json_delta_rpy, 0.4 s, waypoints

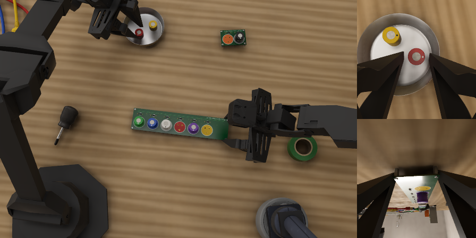R 211 90 18, 15 63 -76, -98 21 -1, 49. L 465 280 34, -21 -46 -86, -91 42 0, 29. Camera 41 215 849, 24 -2 -97, -9 -100 0

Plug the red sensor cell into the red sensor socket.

{"right": {"position": {"x": 0.1, "y": 0.0, "z": 0.0}, "rotation": {"roll": 0.0, "pitch": -0.1, "yaw": 0.0}, "grip": 0.59}, "left": {"position": {"x": 0.1, "y": -0.2, "z": -5.9}}}
